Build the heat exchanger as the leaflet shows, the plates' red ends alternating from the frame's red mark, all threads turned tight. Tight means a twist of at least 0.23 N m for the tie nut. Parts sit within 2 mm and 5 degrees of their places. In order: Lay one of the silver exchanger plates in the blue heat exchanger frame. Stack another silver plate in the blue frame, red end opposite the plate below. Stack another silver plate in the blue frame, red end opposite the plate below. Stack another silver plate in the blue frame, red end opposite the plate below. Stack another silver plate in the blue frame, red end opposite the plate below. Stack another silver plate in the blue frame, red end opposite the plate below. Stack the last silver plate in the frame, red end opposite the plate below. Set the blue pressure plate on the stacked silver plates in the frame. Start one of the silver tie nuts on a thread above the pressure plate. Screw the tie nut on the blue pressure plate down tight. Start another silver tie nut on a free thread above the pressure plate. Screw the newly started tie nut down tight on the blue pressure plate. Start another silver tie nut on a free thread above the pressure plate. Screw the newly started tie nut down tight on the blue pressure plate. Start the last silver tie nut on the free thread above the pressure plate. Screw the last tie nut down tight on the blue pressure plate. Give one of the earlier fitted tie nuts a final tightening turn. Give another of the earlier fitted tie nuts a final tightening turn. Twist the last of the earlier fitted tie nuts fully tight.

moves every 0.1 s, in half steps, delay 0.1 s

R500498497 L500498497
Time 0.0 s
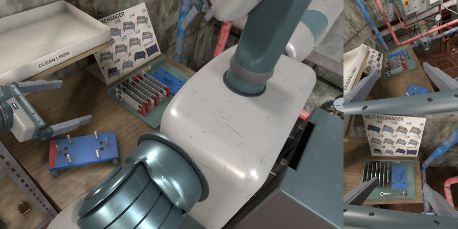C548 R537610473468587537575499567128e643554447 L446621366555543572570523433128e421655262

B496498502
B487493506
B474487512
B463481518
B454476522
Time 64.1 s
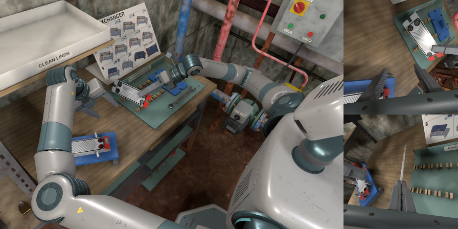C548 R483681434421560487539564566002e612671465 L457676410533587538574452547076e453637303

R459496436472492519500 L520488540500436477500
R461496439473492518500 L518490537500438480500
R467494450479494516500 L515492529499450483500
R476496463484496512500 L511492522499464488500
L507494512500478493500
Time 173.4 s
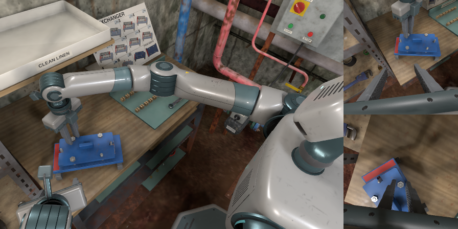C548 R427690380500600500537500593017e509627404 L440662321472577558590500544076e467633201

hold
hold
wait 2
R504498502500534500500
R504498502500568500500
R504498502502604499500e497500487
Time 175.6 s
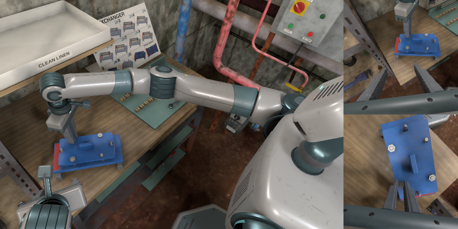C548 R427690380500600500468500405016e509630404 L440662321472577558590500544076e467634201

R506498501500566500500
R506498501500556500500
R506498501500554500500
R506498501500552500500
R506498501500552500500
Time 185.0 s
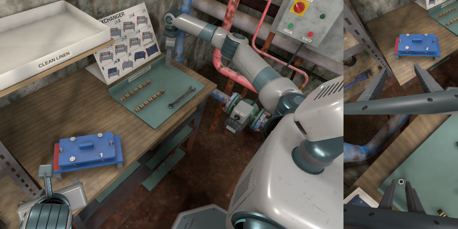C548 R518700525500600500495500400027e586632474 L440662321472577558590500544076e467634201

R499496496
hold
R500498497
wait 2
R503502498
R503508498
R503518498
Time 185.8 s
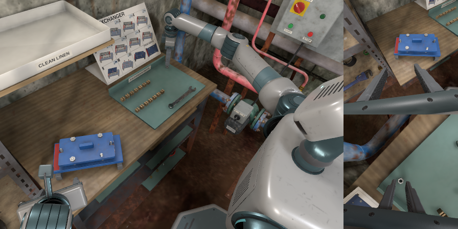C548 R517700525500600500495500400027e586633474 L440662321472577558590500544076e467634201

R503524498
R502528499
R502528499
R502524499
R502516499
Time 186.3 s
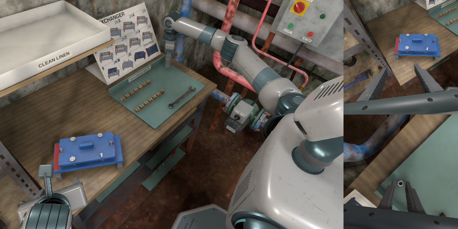C548 R517705525500600500495500400027e586635473 L440662321472577558590500544076e467634201

hold
hold
hold
hold
R502498496500500500484
hold
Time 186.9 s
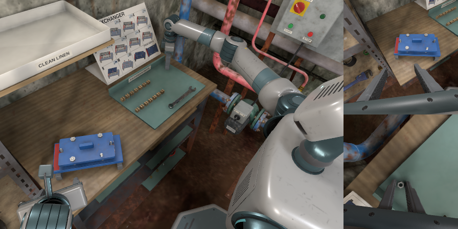C548 R517707525500600500495500400027e585636473 L440662321472577558590500544076e467634201

hold
R502498499
R502492499
R501482494500498500493
R497464480500488500500
R488448454500470500500
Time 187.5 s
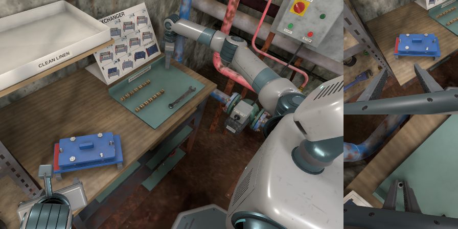C548 R517705524500600500497500400016e586635473 L440662321472577558590500544076e467634201

R477438420500448500500
R465438385500424500500
R460442359500408500500
R457444344497398500500e501484502
R455444338497392500500e484482499
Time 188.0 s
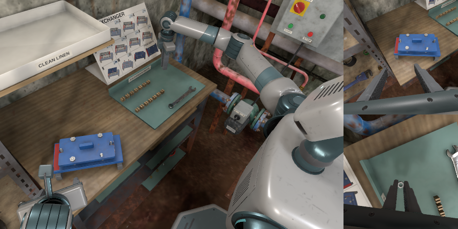C548 R510693501500600501548501412016e591632475 L440662321472577558590500544076e467634201

R453444337497392500500e472480496
R451448336497390500500
R449452338499390498500
R443460337499390498500
R439470338499392498500
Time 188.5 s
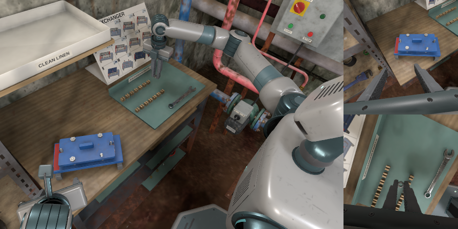C548 R500683468500600501596500472016e584629473 L440662321472577558590500544076e467634201

R433478340497392500500e404492470
R429484341498392501500
R429488341498392501500
R427490339498392501500
R430492339498392501500
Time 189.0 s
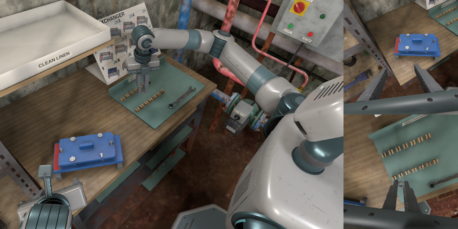C548 R485680435500600500588500548016e562628465 L440662321472577558590500544076e467634201

R430492339498394501500
R435494339500394500500e386494423
R436496337500392500500e387490415
R439498338498392501500
R441498336498392501500
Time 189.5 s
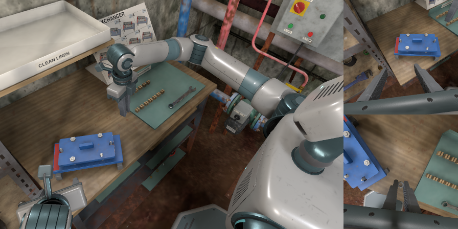C548 R470679401501600500529499596016e538626449 L440662321472577558590500544076e467634201

R443500340498396501500
R445502346498402501500
R452510365498418501500
R462520391498440501500
R475526424500464503500
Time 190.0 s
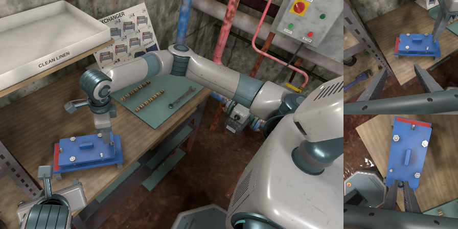C548 R459681371501600500464500593016e520626428 L440662321472577558590500544076e467634201

R484526452500482503500
R492518473
hold
hold
hold
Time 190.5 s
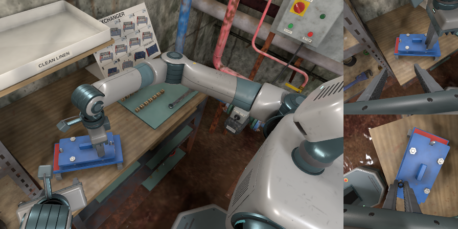C548 R456685364500600500457500590016e517628423 L440662321472577558590500544076e467634201

hold
hold
R504498502
R505498504
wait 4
R501500502
R502504503
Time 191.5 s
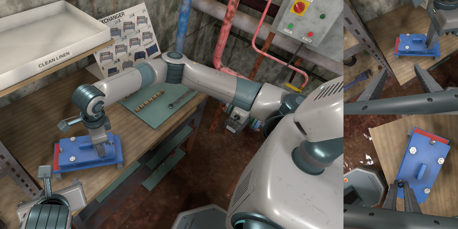C548 R457685364500600500457500590016e518629423 L440662321472577558590500544076e467634201

R502510503
R502514503
R501514502
R501514502
R503514500
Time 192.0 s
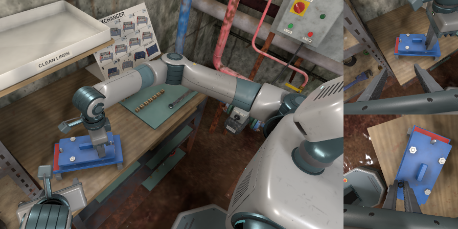C548 R457688365500600500457500590016e518630423 L440662321472577558590500544076e467634201

R503512500e498502497
R503510500500500500500
hold
R503502500
hold
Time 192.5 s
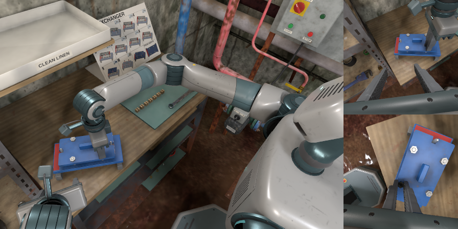C548 R457689365500600500457500590016e518631423 L440662321472577558590500544076e467634201

hold
R502500503500532500500
R502500503500566500500
R501500502500604500500
R501500502500626500500
R501500502500638500500
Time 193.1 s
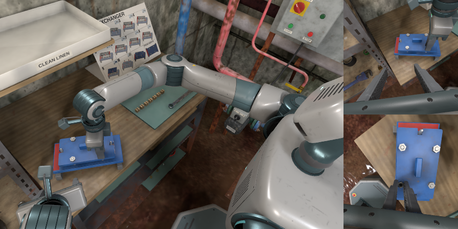C548 R457689365500600500505500600016e518632423 L440662321472577558590500544076e467634201

R501500502500642500500e498510494
R501500502500644500500
R501500502500644500500
R501500502500644500500
R501500502500644500500
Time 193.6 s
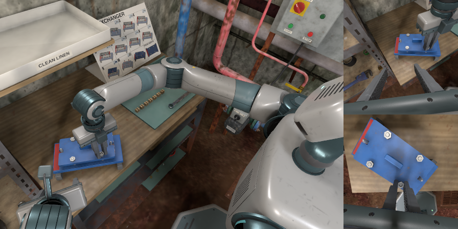C548 R457690365500600500588500548016e518635422 L440662321472577558590500544076e467634201

R501500502500644500500
R501500502500646500500e498514494
R501500502500646500500
R501500502500646500500
R501500502502644499500
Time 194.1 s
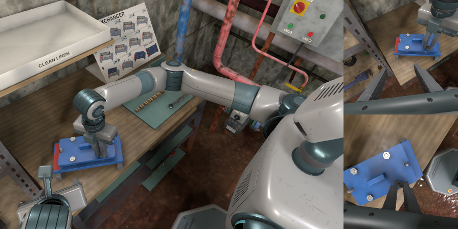C548 R457690365500600500580500440016e518638422 L440662321472577558590500544076e467634201

R501500502502644499500
R501500502500644500500
R501500502500646500500e497518490
R501500502500646500500
R501500502500644500500
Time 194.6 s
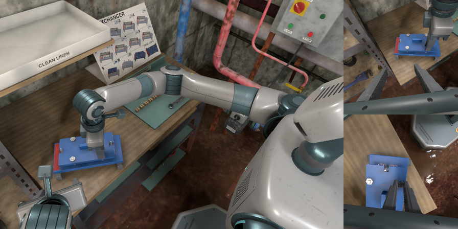C548 R457690365500600500499500400016e518642420 L440662321472577558590500544076e467634201

R501500502500644500500
R501500502500644500500
R501500502500646500500
R501500502500646500500
R501500502502644499500e499526483
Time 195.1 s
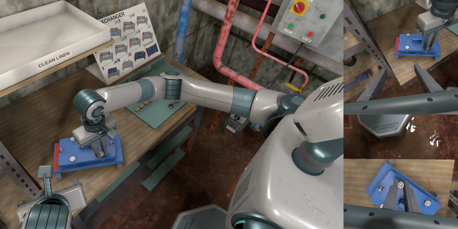C548 R457690365500600500414500450016e518648418 L440662321472577558590500544076e467634201

R501500502502642499500e499520486
R501500502502630499500e498490501
R501500502501612502500e498460517
R501500502501576502500
R501500502500542500512e498472511
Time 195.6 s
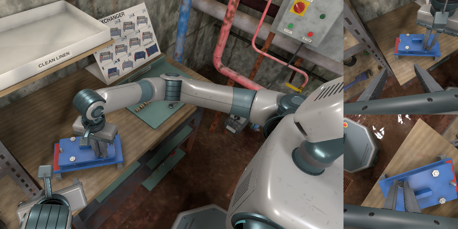C548 R457690365500600500406501533016e518646419 L440662321472577558590500544076e467634201

R501500502500516500500
R503498500500498500500e498474507
R503496500501466502500e497444515
R504496502501434502500e498438517
R504498502500398500500
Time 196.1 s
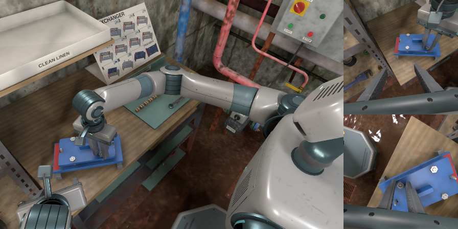C548 R456690365500600500403500524028e518638421 L440662321472577558590500544076e467634201

R504498502500376500500
R503498500497362500500
R503498500497356500500e501484504
R503496500500354500500
R503498500500354500500
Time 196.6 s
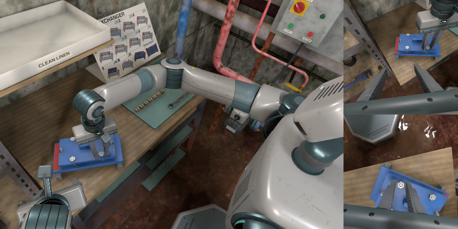C548 R457690365500600500424500435028e518634423 L440662321472577558590500544076e467634201

R503498500500354500500
R503498500500354500500
R503496500498352501500e497484500
R503498500500352500500
R501498502500354500500
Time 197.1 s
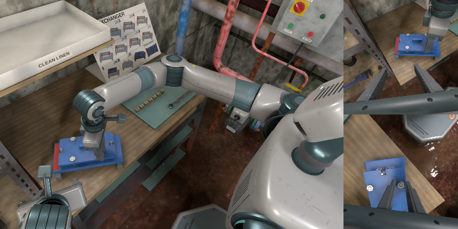C548 R457690365500600500520500402028e518631423 L440662321472577558590500544076e467634201

R503498500500354500500
R503498500499354498500
R503498500500354500500
R503498500500354500500e500490500
R503498500498352501500
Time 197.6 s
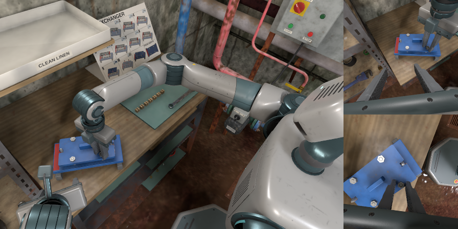C548 R457690365501600500595500468028e518630423 L440662321472577558590500544076e467634201

R503496500498352501500
R503496500498354501500
R501498502500354500500e498490497
R501498502500354500500
R503498500500354500500
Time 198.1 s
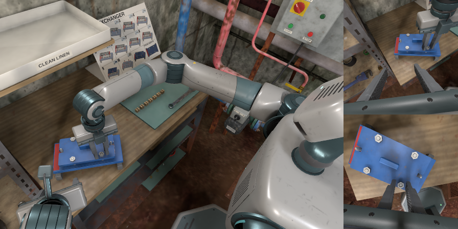C548 R456690365500600500574500567028e518627423 L440662321472577558590500544076e467634201

R503498500500356500500
R503498500498366501500
R503498500498386501500
R503498500500424500500
R503498500500460500472
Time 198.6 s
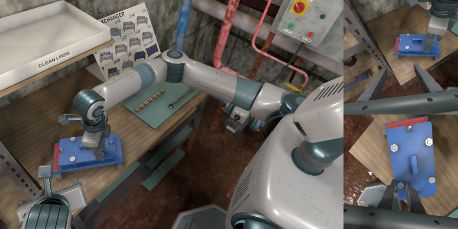C548 R456690365500600500495500600028e518627424 L440662321472577558590500544076e467634201

Re498492497
hold
hold
hold
hold
